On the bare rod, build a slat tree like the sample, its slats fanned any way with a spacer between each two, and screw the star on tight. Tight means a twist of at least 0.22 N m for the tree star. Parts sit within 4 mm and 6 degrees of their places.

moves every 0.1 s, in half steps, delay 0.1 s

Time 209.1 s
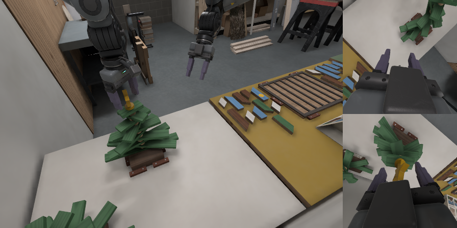C545 R454591354500600500529500596080e398475343 L518596392472582451413500549052e601511404

R500498500500398500500e498500499
R500500500500396500500e492508500
R499500498500398500500e494504500
R500500500500398500460
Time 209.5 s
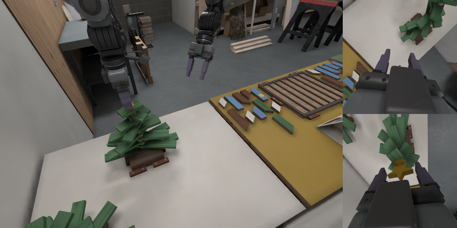C545 R454591354500600500453500588080e397476343 L518596392472582451413500549052e601511404

R500500500500398500460e498500499
R500502500500396500460
R500500500500396500460
R500500500500406500460
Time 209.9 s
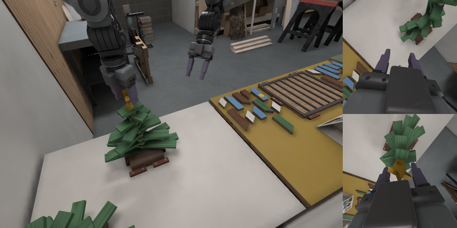C545 R454591354500600500404500528046e399473343 L518595392472582451413500549052e601511404

R499500502500442500460
R500500500500480500460
R500500500
hold
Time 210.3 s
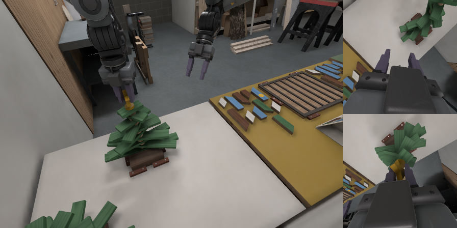C545 R454591354500600500400500502014e401471343 L518595392472582451413500549052e601511404

hold
hold
hold
R500500500500544500500
R500500500500588500500
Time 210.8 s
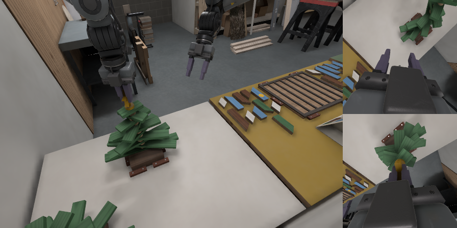C545 R454591354500600500401500516013e400472343 L518595392472582451413500549052e601511404

R500500500500602500500
R500500500500602500500
R500500500500602500500
R500500500501602498500
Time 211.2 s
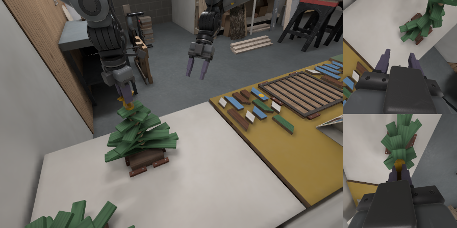C545 R454591354500600500441500581013e395479343 L518595392472582451413500549052e601511404

R500500500501602498500
R500500500500602500500
R500500500500604500500
R501500498500604500500e487524503
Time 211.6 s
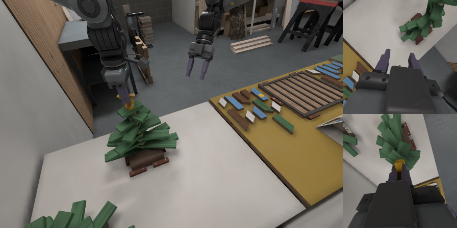C545 R454591354500600500515500599013e391486343 L518595392472582451413500549052e601511404

R501500498500602500500
R500500500498602499500
R500500500498604499500
R501500498500604500500e496508501
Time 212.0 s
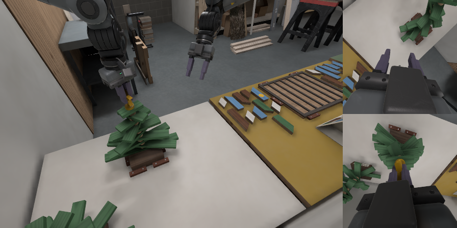C545 R454591354500600500581500559013e388492344 L518595392472582451413500549052e601511404

R501500498500602500500e502494499
R501500498498602499500
R501500498498602499500e498498499
R501500498500602500500e502494499
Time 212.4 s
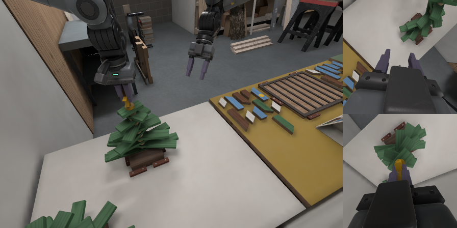C545 R454591354500600500599500484013e388492344 L518595393472582451413500549052e601511404

R501500498500604500500e502502501
R500500500498604499500e504494499
R501500498500602500500
R501500498500602500500e500500500
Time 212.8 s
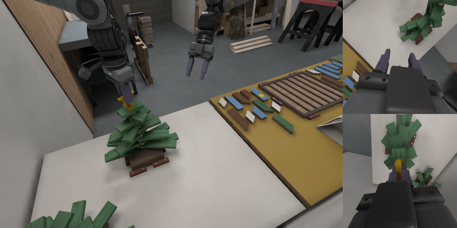C545 R454591354500600500559500419013e388492344 L518596392472582451413500549052e601511404

R500502500498604499500e502494499
R500502500500602500500
R500502500500602500500e498500499
R500502500500602500500e502494499
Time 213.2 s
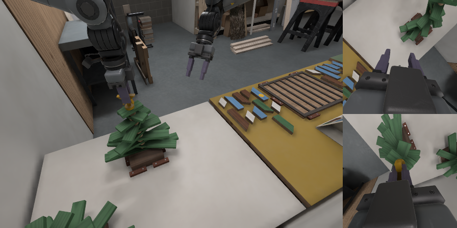C545 R454591354500600500484500401013e388492344 L518595392472582451413500549052e601511404

R500502500500604500500e496506501
R500502500500604500500e500500500
R500502500500602500500e500500500
R500502500500596500540
